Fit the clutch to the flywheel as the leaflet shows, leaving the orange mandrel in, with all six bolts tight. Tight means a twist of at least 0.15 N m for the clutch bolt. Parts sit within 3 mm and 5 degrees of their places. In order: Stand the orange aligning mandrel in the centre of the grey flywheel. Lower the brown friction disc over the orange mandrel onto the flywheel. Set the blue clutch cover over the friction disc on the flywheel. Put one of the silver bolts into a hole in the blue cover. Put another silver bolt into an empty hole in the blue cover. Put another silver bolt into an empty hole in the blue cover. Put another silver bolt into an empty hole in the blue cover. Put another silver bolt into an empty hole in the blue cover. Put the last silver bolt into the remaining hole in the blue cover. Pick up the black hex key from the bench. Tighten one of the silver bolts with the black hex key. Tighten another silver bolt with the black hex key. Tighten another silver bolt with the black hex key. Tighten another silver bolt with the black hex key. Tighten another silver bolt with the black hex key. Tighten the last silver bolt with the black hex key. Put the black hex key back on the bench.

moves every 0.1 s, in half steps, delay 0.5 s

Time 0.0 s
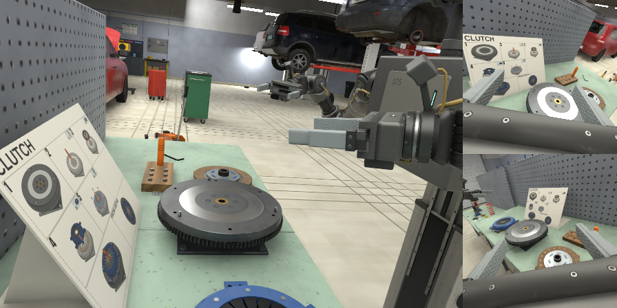C516 R538524530445511417417493555110e624558590 L528522366414515549550498587110e629537292

hold
R500494500 L500494500
R500480500e500482500 L500480500e500480500
R500462500e500462500 L500462500e500462500
R500450500e500450500 L500450500e500450500
R502448500e498450502 L502448500e498448498
R500450500e498454502 L500452500e498452498
R500462500e502460498 L500462500e502464502
Re505476495 Le503480504
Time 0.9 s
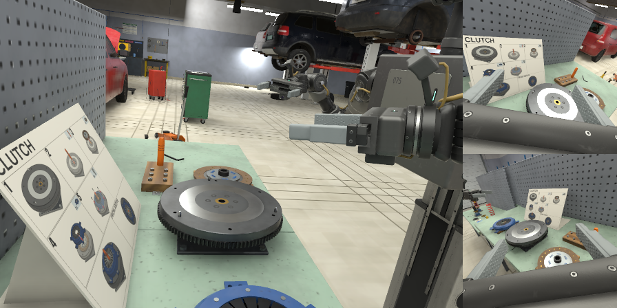C516 R538521530445511417417493555110e624557590 L528519366414515549550498587110e629535292

R500496500
hold
L500498500
hold
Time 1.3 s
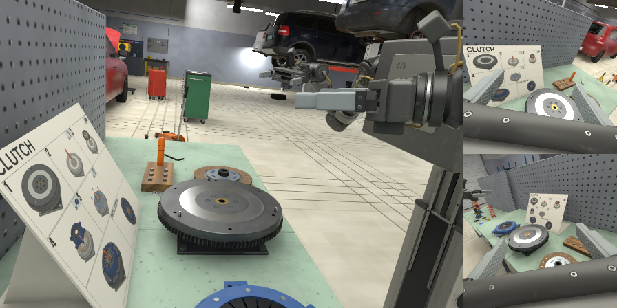C516 R538511530445511417417493555110e624547591 L528509366414516549550498587110e628525291

hold
B501500504
B505500516
B512500535
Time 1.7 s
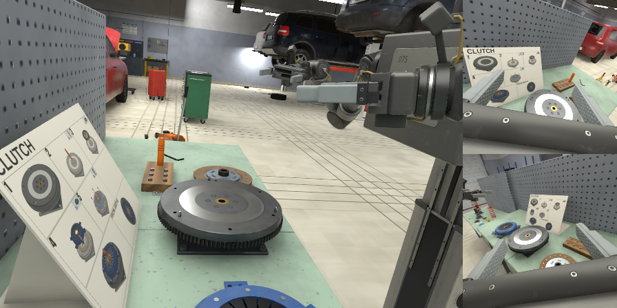C516 R538510530445511417417493555110e624544590 L528508365414515549550498587110e629523292

R495500497 L497502496 B518501552
R493502493 B521501563
L497502494 B522501565
B521501560
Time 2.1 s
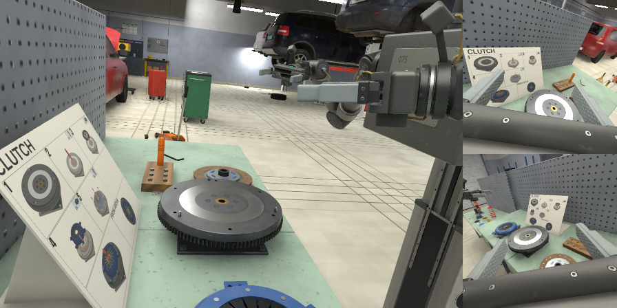C516 R537510530445511417416493554110e624544590 L529508365414515549549498587110e629522292

B517501550
B511500534
R503498504 L501498504
R503498506
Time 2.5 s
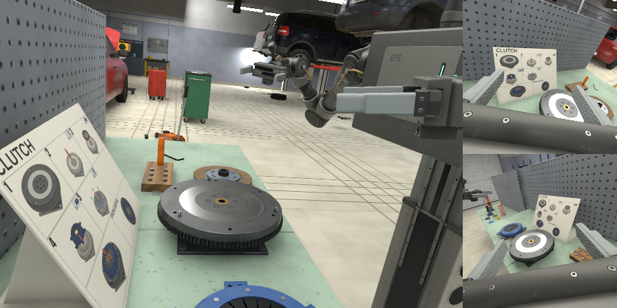C516 R518510511458511410409493541110e599544585 L535508347408516535536498593110e644522290

L501498506
R503500504
hold
hold
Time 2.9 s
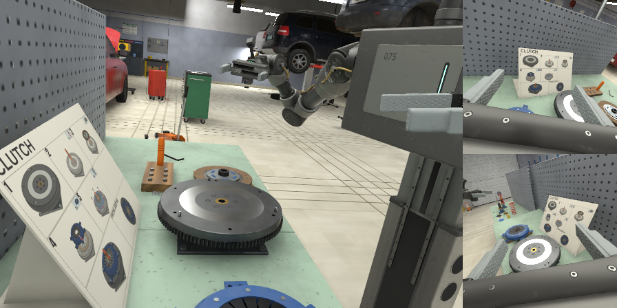C516 R505510493470511405405493529110e573544576 L543508333404516523523498597110e660522291

L500500498
hold
hold
hold
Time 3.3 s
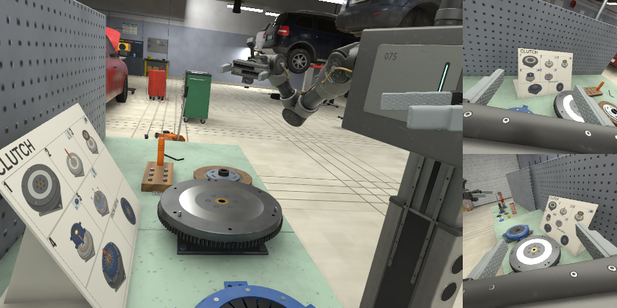C516 R506510495470511405405493529110e572544576 L543507334404515524524498597110e660522291

hold
hold
R499500496
R497502492500498498500
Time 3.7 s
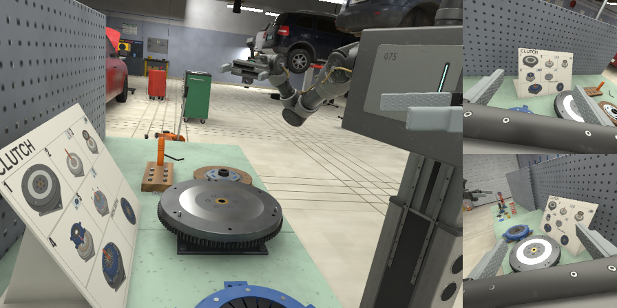C516 R506510495470511405405493529110e572544576 L542508334404515524524498597110e660522291

R494502487499496496500
R493502483499496494500e479504494
R490504477497496494500e472508489
R489504472497494492500e467508486
R488506466499494492500e461502487
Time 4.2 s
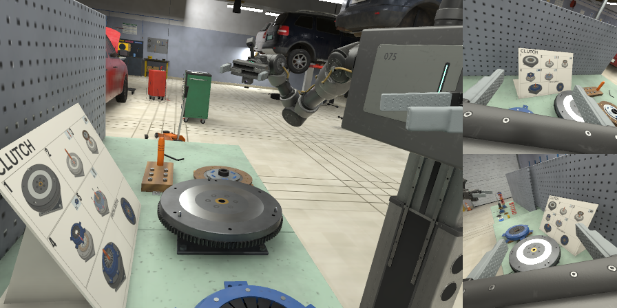C516 R506510494470511405405493529110e572544576 L542508334404515524524498597110e660522291

R487506462500494490500e457498487
R486508458500492488500e453496486
R484506454502492487500e447492485
R485508450504490487500e444490484
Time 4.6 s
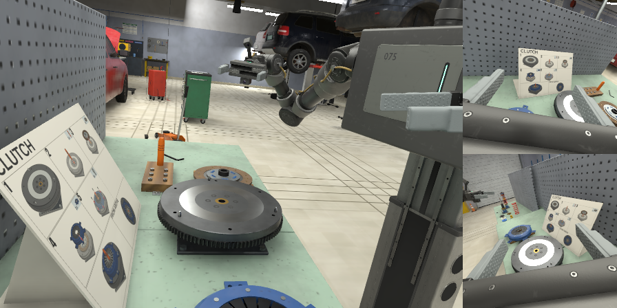C516 R505511491473511404404497527110e568545575 L542508334404515524524498597110e660522291

R484510446506490487500e440488482
R486512446508492486500e440484482
R486514446510492486500e440480482
R487516448512494486500e442474480
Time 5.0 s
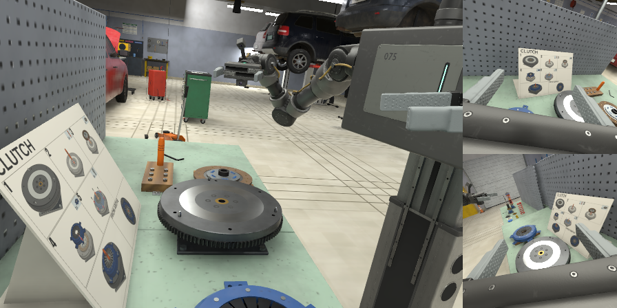C516 R502512483479512403403503522110e560545572 L542508334404515524524498597110e660522291

R485518448514494487500e442468482
R485522450516496487500e442462482
R484526456520498486500e442456484
R483528462522502486500e447452485
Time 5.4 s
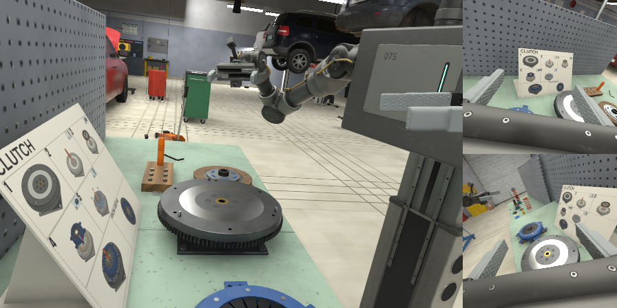C516 R499514473486517402402512516110e548542569 L542508334404515524524498597110e660522291

R482530469524504488500e451448488
R478532478525506490500e458444491
R474534488527508491500e462440493
R471538499527512491500e469440495
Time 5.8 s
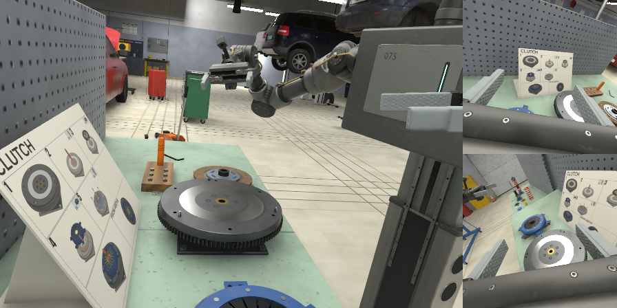C516 R496518462493527404403520513110e536536565 L542508334404515524524498597110e660522291

R467538510529514491500e473440499
R465538520529518493500e480440502
R461536529528520495500e484442501
R460536540528522495500e491442506
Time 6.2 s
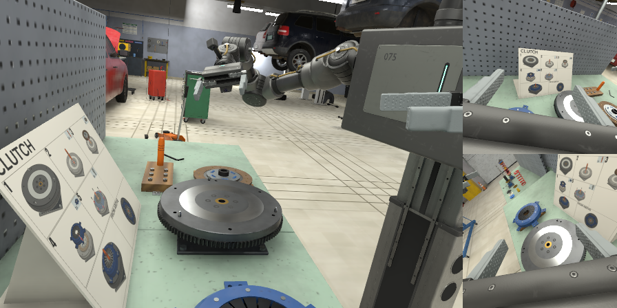C516 R492524455494543410405526519110e525526562 L542508334404515524524498597110e660522291

R458534550526524495500e495444507
R458532558526528495500e502446512
R459530564524528498500e504450511
R460528570524528498500e504454509
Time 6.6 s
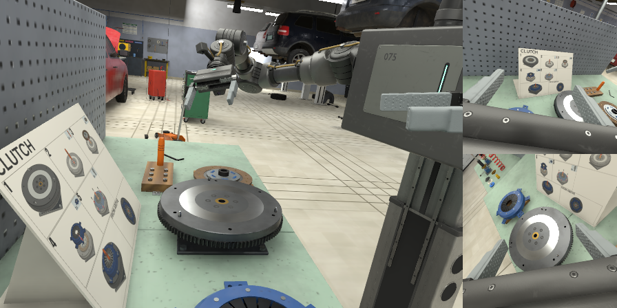C516 R485531456489560421409527533110e520513561 L542508334404515524524498597110e660522291

R462524574522528498500e508460513
R467522575518530499500e513464514 Le498500500
R469520577516530499500e515468516 Le498504500
R473518576516528497500e515472514
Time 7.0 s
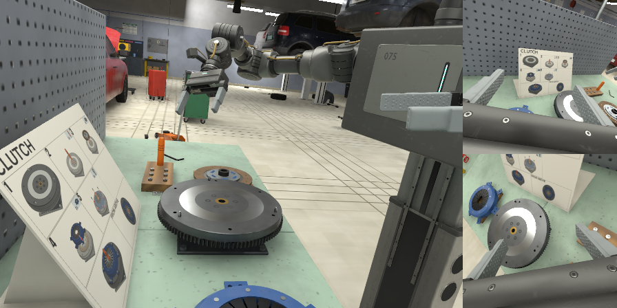C516 R477538466479573435417522552110e519502563 L542508334404515524524498597110e660522291

R477516575514526498500e514476512 Le500500500
R480514571512524500500e517482513
R483514566512522500500e514486512
R487512561510522500500e514484510
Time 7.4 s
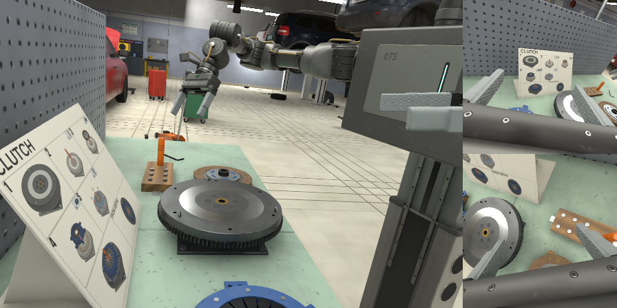C516 R469543480469582452430514570110e521494566 L542508334404516524524498597110e660522291

R490510557508520499500e514488512
R492508548506518499500e514490512
R496508543506514499500e509494506
R496508535506512501500e507496505
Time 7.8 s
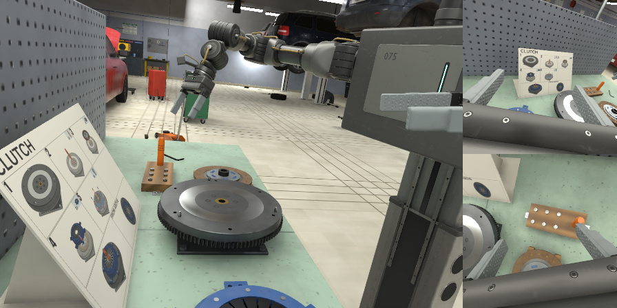C516 R464547495462586466444508583110e524489569 L542508334404515524524498597110e660523291

R497506529504510499500e507496505
R498504521502508500500
R498502513502504500500
hold
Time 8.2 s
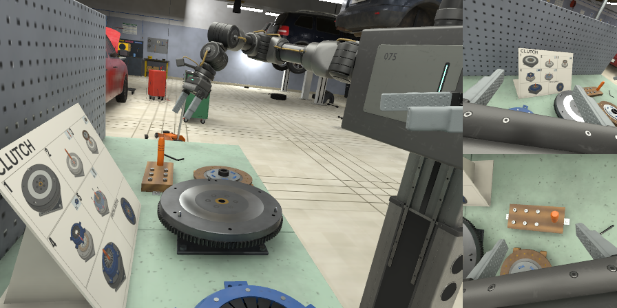C516 R462549507459588477456503590110e527487571 L542508334404515524524498597110e660522291

hold
R500502500500500500460
R491518497500500500460
R481540493500500500460
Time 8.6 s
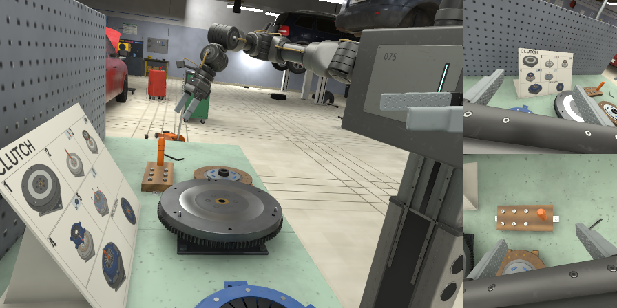C516 R461550513458589482463501593110e528486572 L542508334404515524524498597110e660523291

R467568486
R458586483500500500460
R454596482500500500468
R456594481e458520461
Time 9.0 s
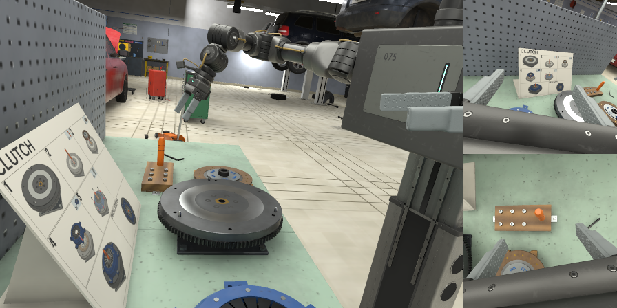C516 R461551513458589483463500593110e528486572 L542508334404515524524498597110e660523291

R463580484
R472560489
R478546492
R482536493
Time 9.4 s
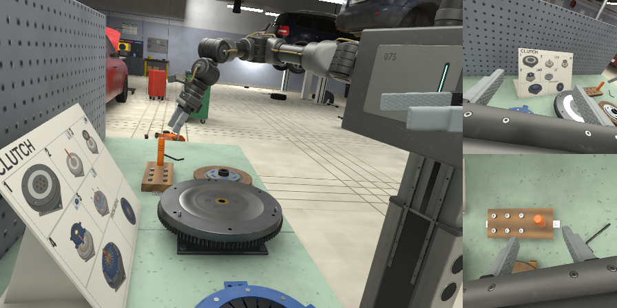C516 R454565511458589483463500593070e523488568 L542508334404516524524498597110e660522291

R491524496
R498508498
hold
hold
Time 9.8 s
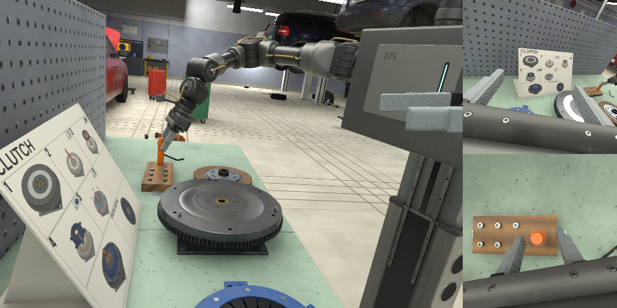C516 R447580508458589483463500593050e516493561 L542508334404516524524498597110e660522291

hold
R500500500500500502460
R500500500500500500460
R500500500500500500460
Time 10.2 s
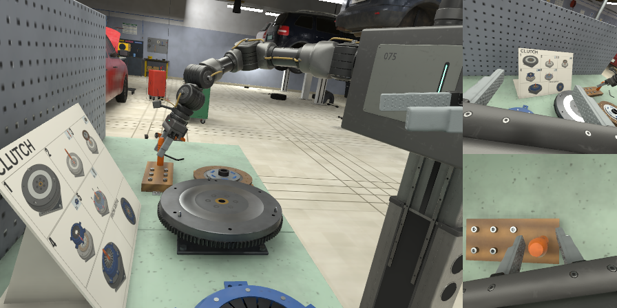C516 R445584507458589483463500593050e514495558 L542508334404516524524498597110e660522291

R500498500500500500460
R500500500500500500469
hold
R500498500
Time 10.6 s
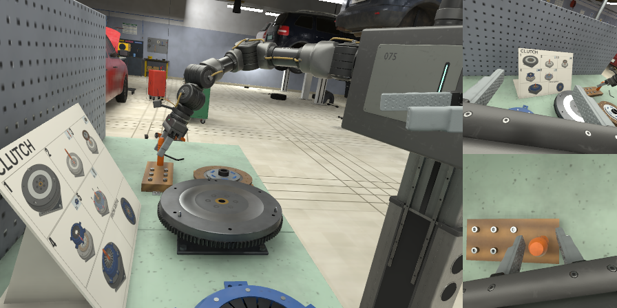C516 R445584507457589483463500593050e514495558 L542508334404515524524498597110e660523291

R500482500
R500462500
R500446500
R503436495
R513426479
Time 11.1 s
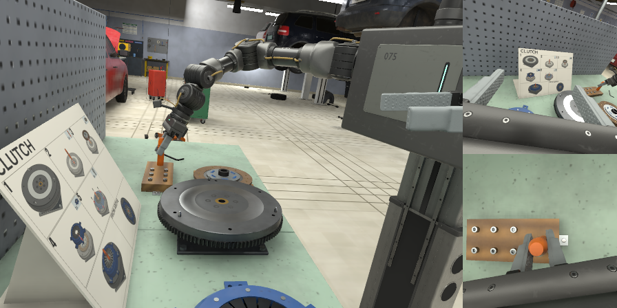C516 R445584507458589483463500593021e514495558 L542508334404515524524498597110e660523291

R525422459
R539434436e489464484
R550452418
R555464409
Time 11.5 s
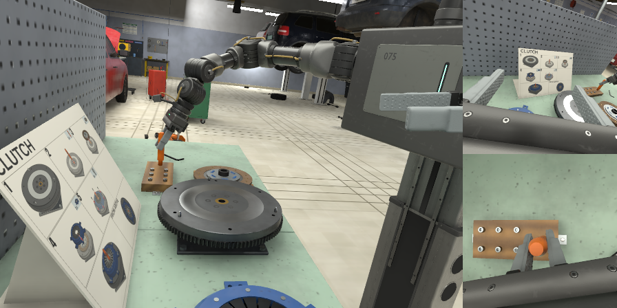C516 R445578507458589483463500593021e515493560 L542508334404515524524498597110e660523291

R556468407
R557474409
R558478406
R560484404e457470416
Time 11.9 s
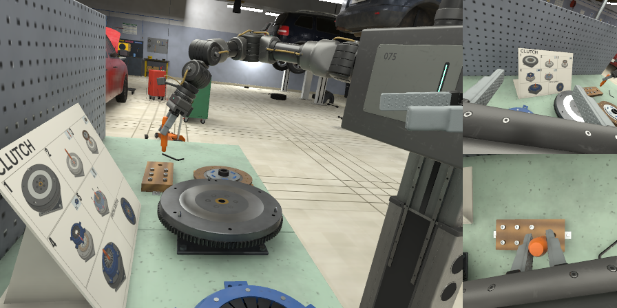C516 R450563500457589483463500593021e515487559 L542508334404515524524498597110e660523291

R560488404e459464408
R560494404e463456395
R560498404e467454386
R560498406e474456377
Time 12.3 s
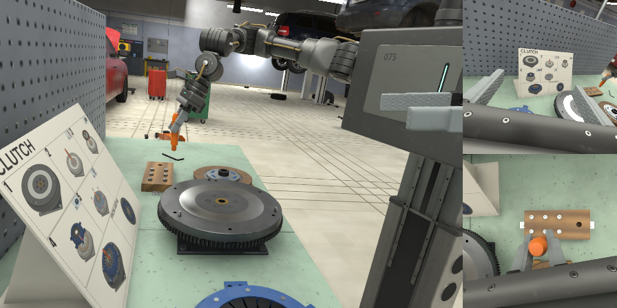C516 R461557482457589483463500593021e508482550 L542508334404515524524498597110e660522291

R562500406e483452369
R560500406e494456363
R560500406e500468366
R560500404e512466364
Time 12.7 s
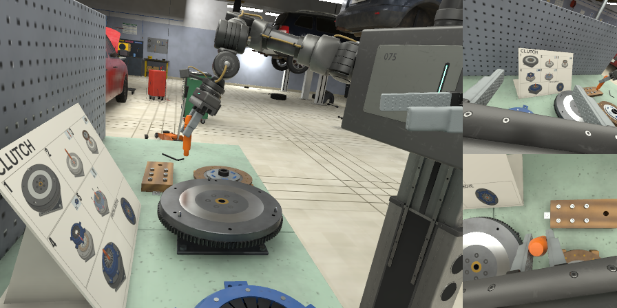C516 R473554463457589483463500593021e500475532 L542508334404515524524498597110e659523291

R558502406e523464368
R551512420e524482384
R543524435
R526534461
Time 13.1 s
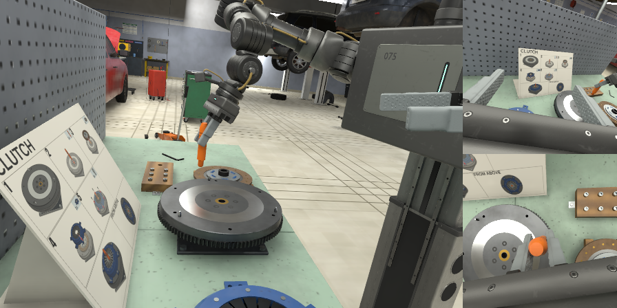C516 R485554444457589483463500593021e497465506 L542508334404515524524498597110e660522291

R509536484
R500526500
R500510502
hold
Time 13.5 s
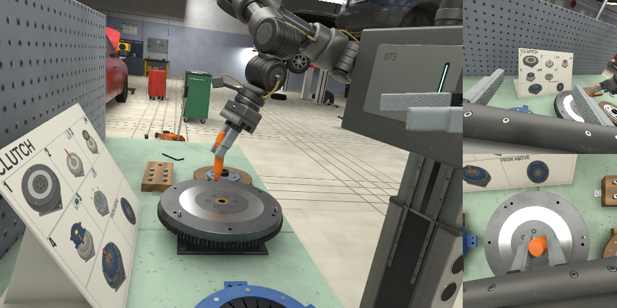C516 R497555425457589484463500593021e500460479 L542508333404515524524498597110e660523291

hold
hold
R498510502
R498522502
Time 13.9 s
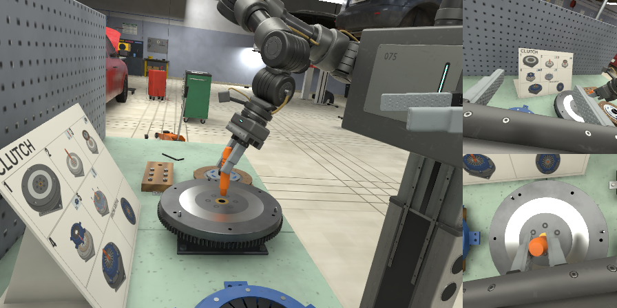C516 R500562420458589483463500593021e500465471 L542508333404515524524498597110e660522291

R498532502
R500532500
R500530500
R502528500
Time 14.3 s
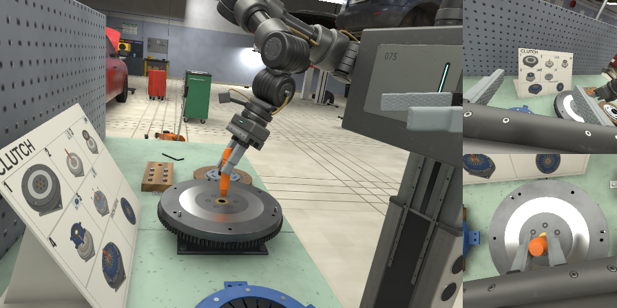C516 R500561420458589483463500593021e500465471 L542508333404515524524498597110e660522291

R502518502
hold
hold
R500504500500500500527
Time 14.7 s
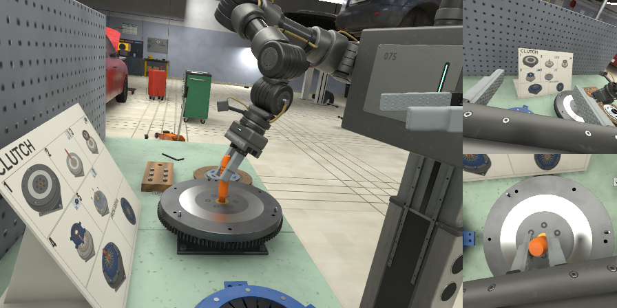C516 R500567420458589483463500593021e499469470 L542508334404515524524498597110e660522291

hold
hold
R500500500
hold
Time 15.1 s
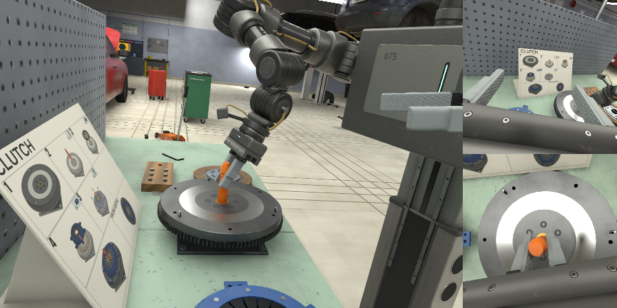C516 R500570420457589483463500593021e499472469 L542508334404515524524498597110e660522291

hold
R502496502
R513484506
R526470512
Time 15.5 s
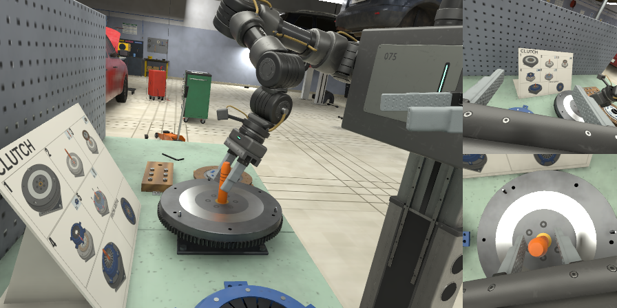C516 R500571420457589483463500593048e499473469 L542508334404515524524498597110e660523291

R540458519
R544454533502498500500e516448497
R529470562502494498500e502462534
R510492592502490498500e482484578
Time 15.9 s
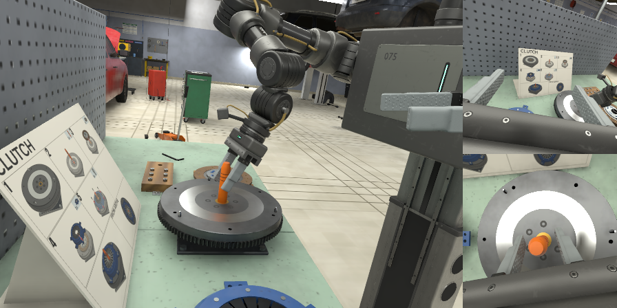C516 R500570420457589483463500593048e499473469 L542508334404515524524498597110e660522291

R496512613501486496500
R490518614501484496500
R490518593502488498500e480526617
R496514566502490498500e503484573
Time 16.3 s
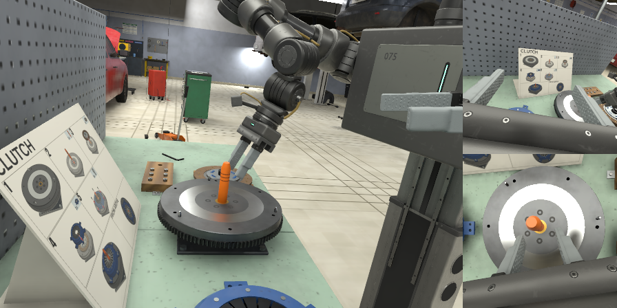C516 R508562425457589483462500593048e501465468 L542508333404515524524498597110e660523291

R499510549504492497500e525424524
R494506546502494500500e531410513
R491502538502496500500e523442516
R494502523e509480519
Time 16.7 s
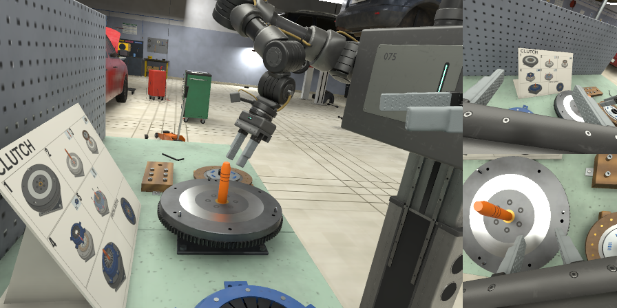C516 R507564447461590480454500589048e497466489 L542508334404516524524498597110e660523291

Re501496508
hold
hold
hold
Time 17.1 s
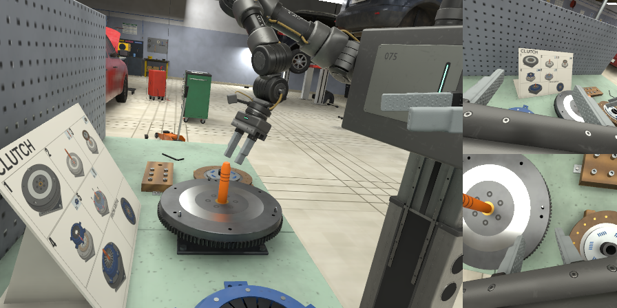C516 R506566457463590479449499586048e499456498 L543508333404515524524498597110e660522291

hold
R495508519500496500500
R491518538500494498500e489552597
R485528564500490498500e495592665
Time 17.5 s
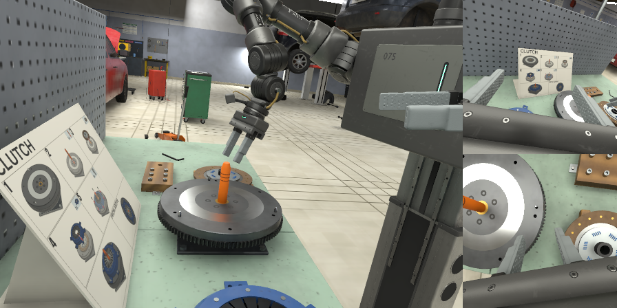C516 R506566459464591479449499586048e501454500 L542508334404516524524498597110e660522291

R480534583500488498500e518618704
R483538597500486498500e552624714
R490536601502486498500e585620702
R496530600502486500500e607602676
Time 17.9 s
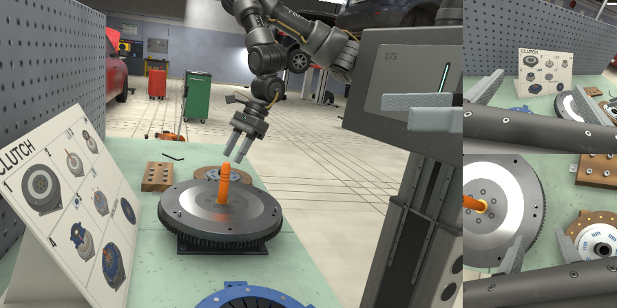C516 R505567461464591479447499585048e500455502 L543508333404515524524498597110e660522291

R500522593502486500500e612570640
R503516575500490500500e593544601
R503512552500492500500e570528563
R501506528
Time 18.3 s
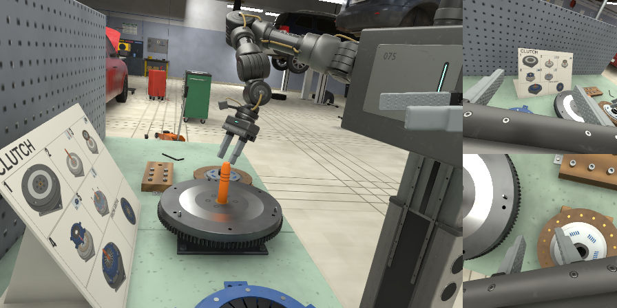C516 R502574477468592476440500580048e503475539 L542508334404516524524498597110e660522291

hold
hold
R500500498
hold
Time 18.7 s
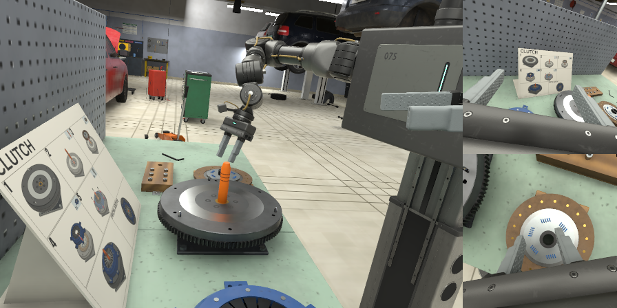C516 R502578494470592474434500575048e524491569 L543507334404515524524498597110e660522291

R500510500
R498524500
R498540500
R500548500
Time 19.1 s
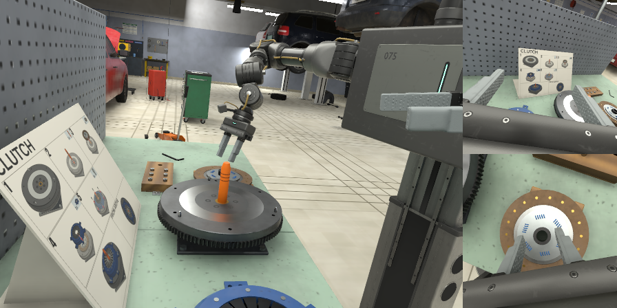C516 R502579496471592474433500574048e529493573 L542508333404515524524498597110e660522291

R500546500
R500538500
R500526500
hold
